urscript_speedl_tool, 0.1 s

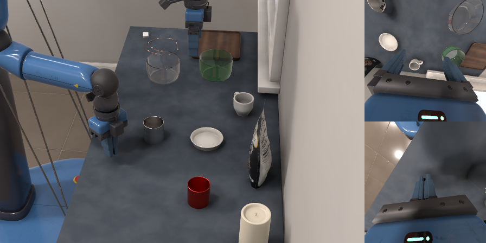R -198 1087 1274, 0 100 0, 69 0 72, 6. L 36 904 1543, 0 100 0, 10 0 100, 94. Camera 1882, 0 61 79, 100 0 0

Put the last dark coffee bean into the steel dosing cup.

speedl(in_tool([-0.014, 0.188, -0.097, 0.00, 0.00, 0.00]), a=5) # right
rq_move(242) # right
speedl(in_tool([0.000, 0.001, 0.000, 0.00, 0.00, 0.00]), a=5) # left
rq_move(0) # left
